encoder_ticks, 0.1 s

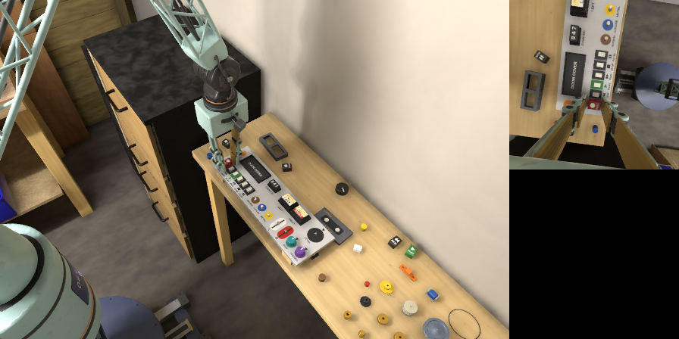R joints -6 37 122 0 21 -86, 662 63 62, 0 0 -100, -100 -3 0, 37. Torso joints 163. Base. Camera 331 -625 947, 33 54 -78, 84 -55 -2
1982,2467,3441,2047,2283,1070,37,163,0,0,2048

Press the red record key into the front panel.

1981,2467,3442,2039,2280,1078,44,163,0,0,2048
